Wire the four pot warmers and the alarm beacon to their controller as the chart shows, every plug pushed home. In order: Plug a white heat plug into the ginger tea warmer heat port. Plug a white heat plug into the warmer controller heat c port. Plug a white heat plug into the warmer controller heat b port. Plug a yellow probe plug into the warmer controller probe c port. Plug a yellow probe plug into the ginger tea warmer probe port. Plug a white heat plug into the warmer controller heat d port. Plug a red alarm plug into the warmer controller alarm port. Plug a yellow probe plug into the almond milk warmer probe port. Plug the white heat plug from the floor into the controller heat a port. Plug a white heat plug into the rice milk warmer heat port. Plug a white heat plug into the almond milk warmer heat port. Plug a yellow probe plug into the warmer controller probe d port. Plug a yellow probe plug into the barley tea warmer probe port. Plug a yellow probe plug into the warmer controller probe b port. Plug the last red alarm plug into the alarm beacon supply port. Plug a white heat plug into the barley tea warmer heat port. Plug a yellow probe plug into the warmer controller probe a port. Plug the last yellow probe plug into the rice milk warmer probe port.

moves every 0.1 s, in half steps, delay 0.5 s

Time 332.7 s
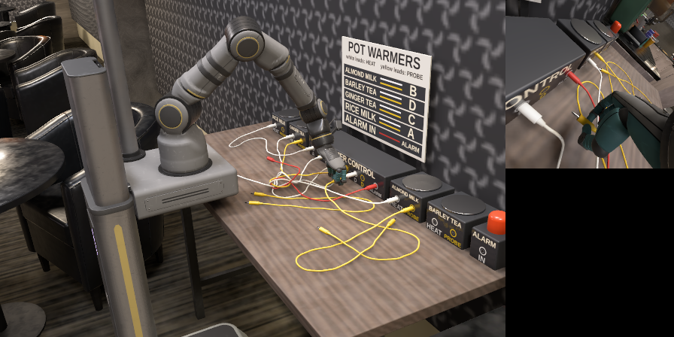C524 R552667594501598520537518409000t514529590i516546592m506538553e494561577

R513500506
R509500504
R508498506
R508498506
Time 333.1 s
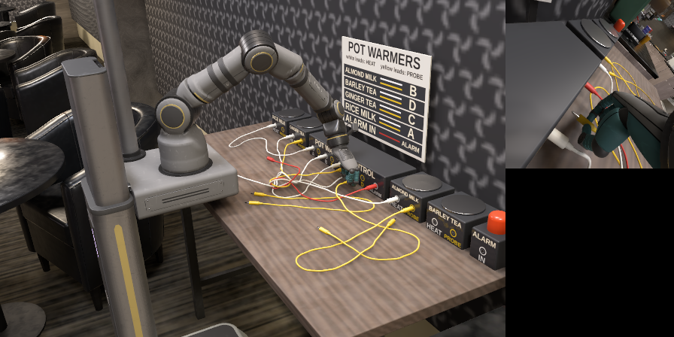C524 R559669597499598518532517407000t514529590i516546592m506538553e499568580

hold
hold
hold
R511498505
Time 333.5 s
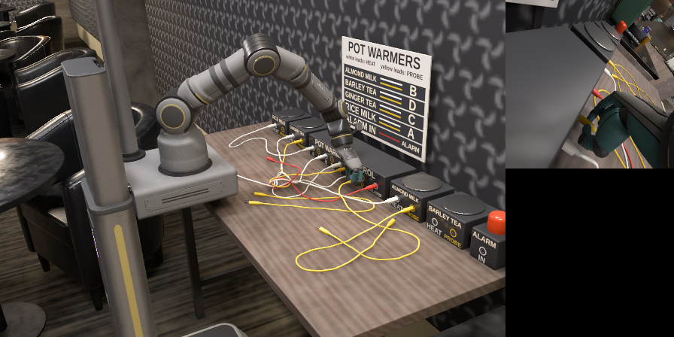C524 R561669598499598517532517407000t514530590i515546592m506538553e500569581

R513498506
hold
hold
R509500509
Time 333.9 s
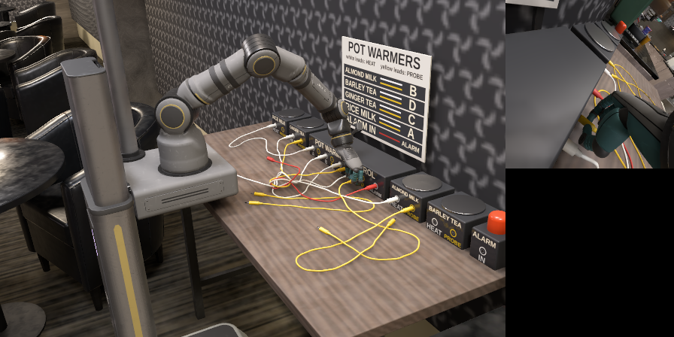C524 R561669598499598517532517407000t513530590i515546592m506538553e500569581

hold
hold
hold
hold
